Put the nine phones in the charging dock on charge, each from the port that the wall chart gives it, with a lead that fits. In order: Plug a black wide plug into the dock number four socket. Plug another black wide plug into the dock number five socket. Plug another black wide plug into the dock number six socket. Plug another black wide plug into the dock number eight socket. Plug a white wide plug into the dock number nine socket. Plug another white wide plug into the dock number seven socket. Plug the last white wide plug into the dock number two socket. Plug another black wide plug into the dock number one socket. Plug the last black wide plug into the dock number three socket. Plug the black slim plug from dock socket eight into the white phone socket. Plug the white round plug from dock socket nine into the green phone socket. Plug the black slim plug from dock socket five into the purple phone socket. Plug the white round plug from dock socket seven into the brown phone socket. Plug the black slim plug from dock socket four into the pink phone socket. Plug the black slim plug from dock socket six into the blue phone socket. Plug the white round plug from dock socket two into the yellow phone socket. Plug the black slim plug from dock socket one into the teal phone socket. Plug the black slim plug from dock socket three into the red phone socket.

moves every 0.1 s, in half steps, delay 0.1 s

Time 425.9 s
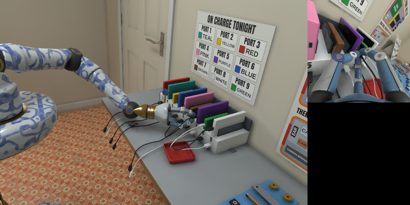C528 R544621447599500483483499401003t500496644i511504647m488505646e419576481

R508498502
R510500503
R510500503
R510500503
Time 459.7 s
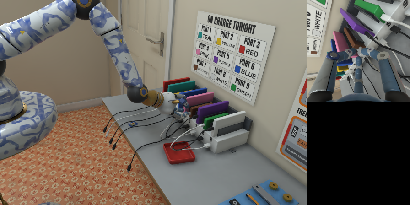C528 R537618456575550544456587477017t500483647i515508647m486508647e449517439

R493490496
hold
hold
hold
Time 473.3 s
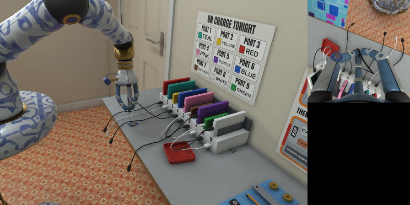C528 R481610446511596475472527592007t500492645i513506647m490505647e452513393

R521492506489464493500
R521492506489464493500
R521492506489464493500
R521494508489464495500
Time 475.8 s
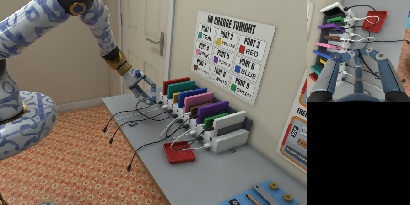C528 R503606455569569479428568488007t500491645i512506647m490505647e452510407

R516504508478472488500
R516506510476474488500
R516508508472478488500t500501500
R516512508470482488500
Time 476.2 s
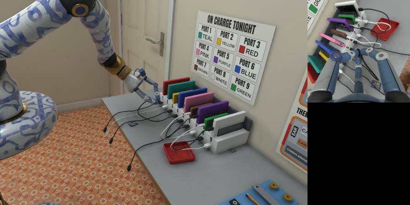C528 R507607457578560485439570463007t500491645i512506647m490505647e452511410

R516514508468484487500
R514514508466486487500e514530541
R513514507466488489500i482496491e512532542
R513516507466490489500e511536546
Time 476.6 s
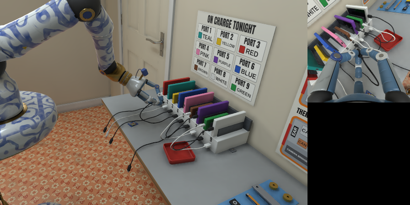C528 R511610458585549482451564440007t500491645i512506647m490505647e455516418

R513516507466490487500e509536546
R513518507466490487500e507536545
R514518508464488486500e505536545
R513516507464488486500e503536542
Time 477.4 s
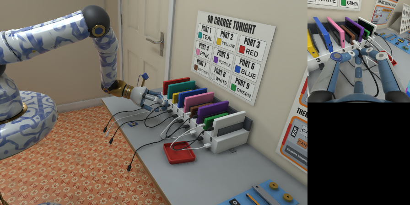C528 R517616461595522478472531409007t500491645i512506647m490505647e457531436

R513516507468488489500
R515516506470490490500
R515514506473492491500
R520510510481494493500e501530513
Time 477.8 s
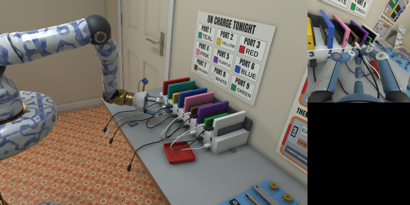C528 R520619463598509482481511402007t500491645i512506647m490505647e456539444

R529508516489496495500e503526505
R539508518
R538508520
R529502514
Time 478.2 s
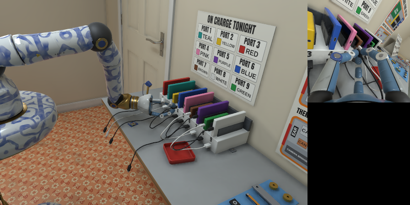C528 R527621466599503485484502401007t500491645i512506647m490505647e456544446

R513500506
hold
hold
R500500500
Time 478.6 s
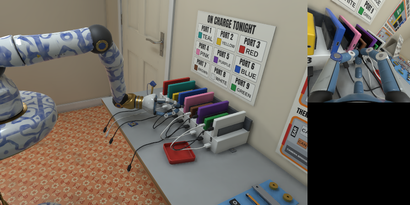C528 R530622468599503485485502401007t500491645i512506647m490505647e456546447

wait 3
R502498501498498499500t500503499i480495490m520496489
R503498503i480495489m521496489
R505498503499498502500
R503498503499498502500
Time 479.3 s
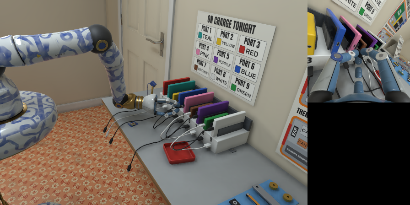C528 R531622468599503486486501401006t500492645i512506647m490505647e456546447

R504498501498496499500
R504498501498496499500
R505498503m521496488
R503498503499498502500
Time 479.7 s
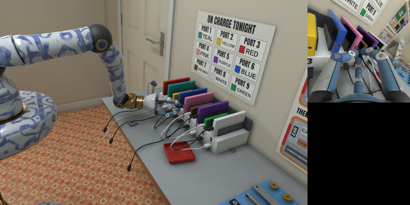C528 R532622469599503488488500401006t500492645i512506647m490505647e456545446

R503500503
R504500501i479495489
R504500501
R502500499t500502499
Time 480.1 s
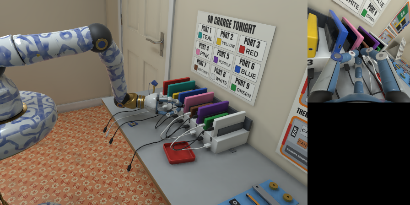C528 R533621469599504489489500401006t500492645i512506647m490505647e456545446

R502500499
R504502499
hold
hold
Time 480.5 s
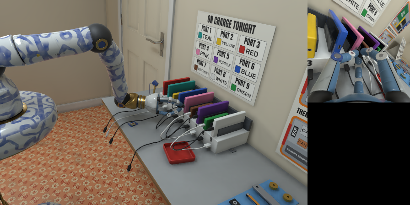C528 R533622469599504489489500401006t500492645i512506647m490505647e456545446

R502500501
R504500501
hold
R503498503
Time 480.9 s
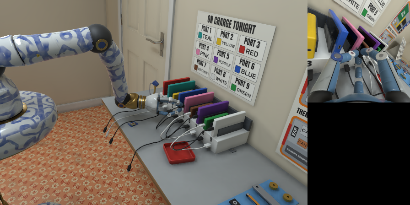C528 R533622469599504489489500401006t500492645i512507647m490505647e456545446

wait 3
Rt500504498i476493486m524495486
Rm525494485
R506500502i476493485
hold
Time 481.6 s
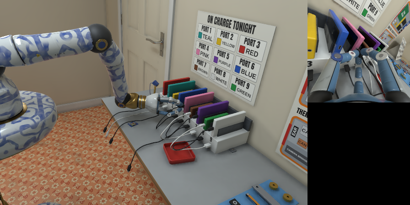C528 R533622469599504489489500401006t500493645i512507647m490505647e456545447

R507498504
R509498504m526495485e504504493
R509498504
R511498505t500502499i476492486
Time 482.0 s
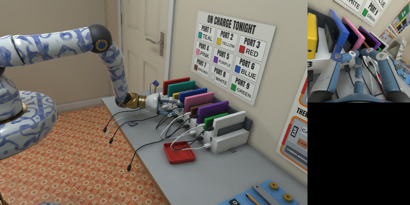C528 R534622470599504488488500401006t500493644i512508646m490505647e456546446

R511498505
R510498503
hold
hold
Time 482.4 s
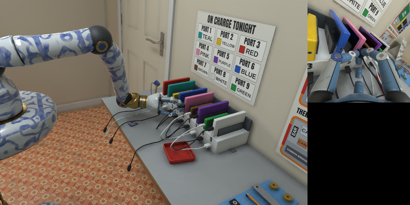C528 R535622470599504488488500401006t500493644i512508646m490506647e456546446

hold
R504498501t500510494i465485473m536487471
R502498501t500511494i469485477m531485476
Rt500503498i488495494m512496494
R502498501t500499500i500501500m500501500
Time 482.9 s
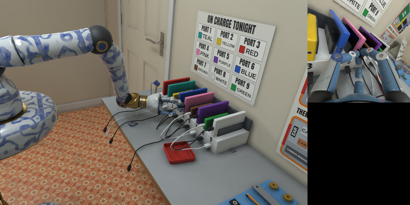C528 R535622470599504489489500401004t500494644i512507646m490505647e456546446

Rt500498500i501502500m499502500
Rt500497500i501502500m499502500
Ri501501500m499501500
hold
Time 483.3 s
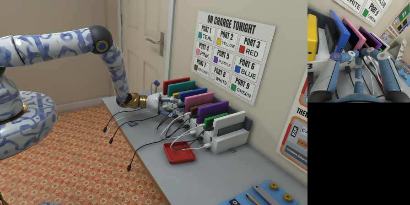C528 R535622470599504489489500401010t500492644i514509647m488507647e456546446

R496500499
R491500502
R484498504
R480498507t500497501i502501500m498501500
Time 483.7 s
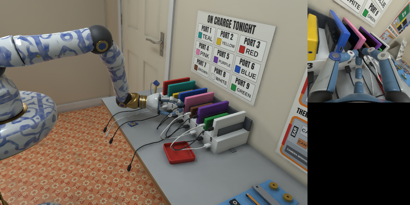C528 R534622470599504489489500401012t500490644i515509647m487507647e456546446

R475500508
R473500509t500497501i500500499m498502500
R477498508t500496501i499499500m499501499
R482500506t500496501
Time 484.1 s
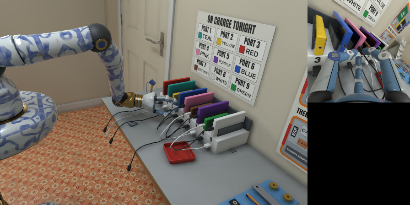C528 R529622472599504489489500401016t500487645i516510646m485508647e455545448

R489500503
Rt500498501
hold
hold
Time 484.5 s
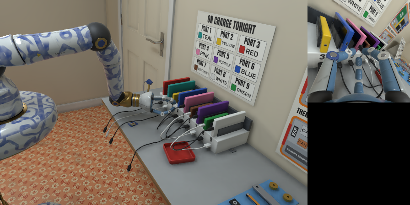C528 R527622473599504489489500401019t500483647i515509647m485509646e454544449

hold
R483488502
R467474501t500497500i502501500m498501500e497474497
R453456498t500495500i504502500m496502500e493456496
R449444489t500496500e489442493
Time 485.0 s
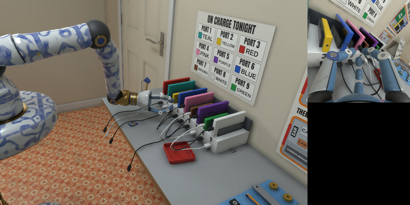C528 R523619473599504489489500401020t500482647i515509647m485509646e454542449

R445428481e485428488
R446420475e480420480
R451420475e477422479
R455428476e476430481
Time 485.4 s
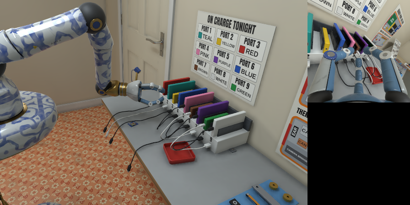C528 R512605470599505490490500401028t500478647i519511647m481511646e451527446

R464440480e479444484
R473456485
R486476492
hold
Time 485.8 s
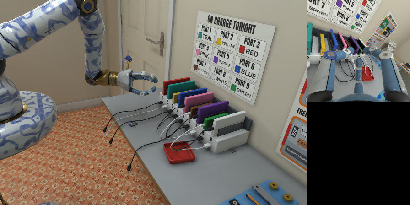C528 R504592465599504490490500401028t500478647i519511647m481511646e446514442

hold
hold
hold
R502502494501502502500
R506512485506504508500
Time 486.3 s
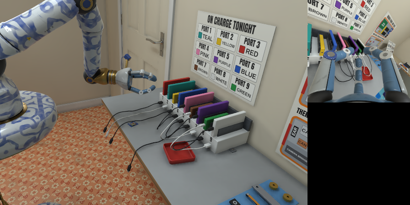C528 R503591465599504489489499401028t500478647i519511647m481511646e446513442

R508526469512510516500e499494489
R510542453519518524500e497488487
R508556440525526529500e499486479
R502566428536534536500e499482471
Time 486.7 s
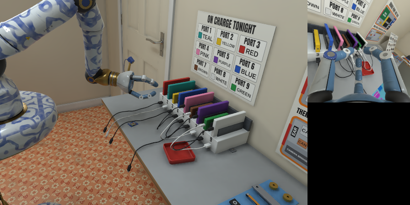C528 R505597459597515482481506402028t500478647i519511647m481511646e446512440

R490576421547542541500e497474464
R474580425557550544500e494468461
R459582435567558545500e493470457
R448578453576566543500e492468452
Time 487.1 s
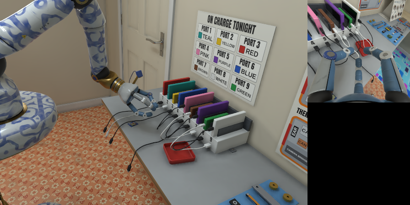C528 R502614443580549466450526418028t500478647i519511647m481511646e446508433

R444566479585574539500e488468451
R447548507592582535500e484466450
R443528518600600531500e480464443
R434510499599628526500e476462434
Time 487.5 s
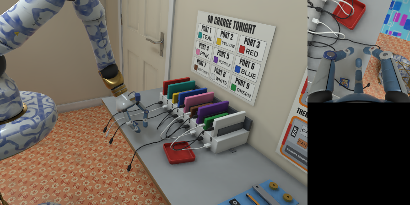C528 R490629438544586475411539478028t500478647i519511647m481511646e444502424

R427496470589654524500e471462428
R435488458577666522500e469464430
R451480458568664518500
R474476458560654514500
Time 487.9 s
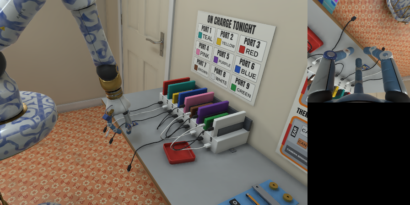C528 R476629435519598506445506583028t500478647i519511647m481511646e437494412

R492472452556644509500
R502472447548630505500
R506474446541614501500
R510476447532594498500
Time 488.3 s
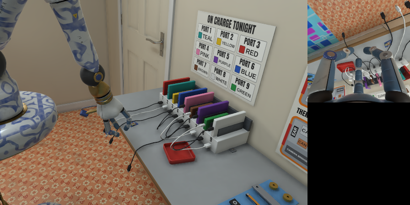C528 R474623426529593521545467583028t500478647i519511647m481511646e430488401

R508480453524572496500
R505486464518550496500
R502492478509530498500
hold
